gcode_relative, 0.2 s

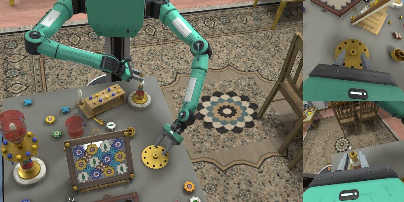R 483 152 1003, -19 81 -55, 97 23 0, 34. L 840 262 852, 49 -59 -64, -77 -64 0, 49. Base. Camera 1793 105 2298, -66 6 -75, 1 100 7

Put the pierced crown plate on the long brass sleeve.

T1 G91 G1 X1.4 Y-5.7 Z4.8
T2 G91 G1 X4.4 Y-6.4 Z-6.4
